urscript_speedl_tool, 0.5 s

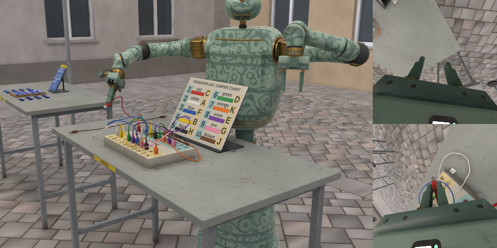R -354 353 1847, -22 83 -52, 8 54 84, 12. L 398 249 1540, -5 99 -16, 97 1 -25, 50. Base. Camera 1395, 0 24 97, 100 1 0

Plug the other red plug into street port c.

speedl(in_tool([-0.152, -0.071, 0.042, -0.33, -0.54, 1.06]), a=5) # right
rq_move(255) # right
speedl(in_tool([0.000, 0.000, 0.000, 0.00, 0.00, 0.00]), a=5) # left
rq_move(139) # left
set_base([0.000, 0.000, 0.000])
